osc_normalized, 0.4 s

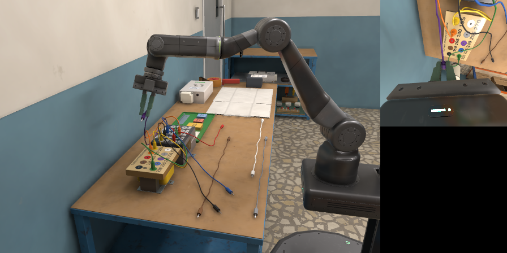R 729 182 261, 17 35 -92, -95 -17 -24, 11. Base. Camera 294 1139 628, 25 -89 -38, -96 -26 -3

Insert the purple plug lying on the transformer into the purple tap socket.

[-0.115, -0.008, 0.022, -0.418, -0.359, 0.421, 1.00, 0.000, 0.000, 0.000]
